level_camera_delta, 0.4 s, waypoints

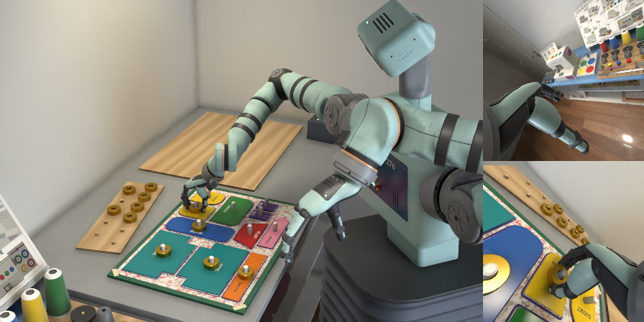R -131 860 1441, 0 100 0, -87 0 49, 34, tips 11 15 105, 20 61 105, 5 62 105. L 108 491 716, 1 100 0, 87 0 49, 81, tips 13 10 103, 18 -89 104, 3 -90 105. Base. Camera 885, 0 44 90, 100 0 0

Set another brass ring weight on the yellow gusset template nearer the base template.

R500502500500500500503t500498500i500502500m500502500 L500500500500500500500 B500500500
